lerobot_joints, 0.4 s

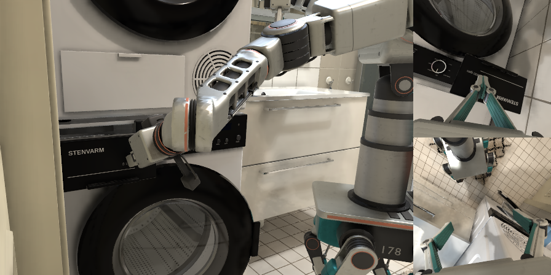R joints 113 2 -86 95 -108 114 -124, 414 64 1061, 0 0 -100, 0 100 0, 144. L joints 75 16 112 51 109 121 27, 684 550 798, 67 -58 -45, 59 80 -15, 0. Torso joints 259. Camera 369 1180 1014, 23 -95 -23, -97 -24 3
{"right_j1.pos": 112.7, "right_j2.pos": 2.5, "right_j3.pos": -85.9, "right_j4.pos": 95.0, "right_j5.pos": -107.8, "right_j6.pos": 113.7, "right_j7.pos": -123.7, "right_grip.pos": 100, "left_j1.pos": 75.1, "left_j2.pos": 16.5, "left_j3.pos": 111.9, "left_j4.pos": 51.2, "left_j5.pos": 108.7, "left_j6.pos": 120.7, "left_j7.pos": 26.7, "left_grip.pos": 0, "t1.pos": 258.7}

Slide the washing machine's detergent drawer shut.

{"right_j1.pos": 112.6, "right_j2.pos": 2.5, "right_j3.pos": -86.0, "right_j4.pos": 95.0, "right_j5.pos": -107.8, "right_j6.pos": 113.7, "right_j7.pos": -123.7, "right_grip.pos": 100, "left_j1.pos": 79.3, "left_j2.pos": 6.8, "left_j3.pos": 115.1, "left_j4.pos": 57.8, "left_j5.pos": 116.0, "left_j6.pos": 106.8, "left_j7.pos": 36.2, "left_grip.pos": 0, "t1.pos": 258.7}
